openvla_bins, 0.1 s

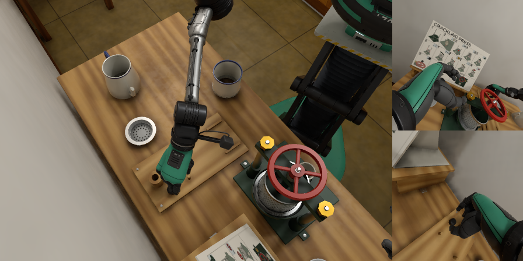R -36 136 820, 6 43 90, -45 81 -36, 27, tips 14 18 124, 15 76 126, 6 43 74, -10 40 66, -21 39 60. L 368 182 560, -80 -17 57, 44 -82 37, 53, tips 14 -13 125, 23 -80 126, 6 -81 126, -10 -40 66, -21 -39 60. Base. Camera 917, -3 -42 -91

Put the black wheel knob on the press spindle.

120 133 138 129 127 126 72 128 128 128 128 128 128 128 128 128 128 128 128 128 128 128 128 128 128 128 128 128 140 128 128 128 128 128 128 128 128 128 128 128 128 128 128 128 128 128 128
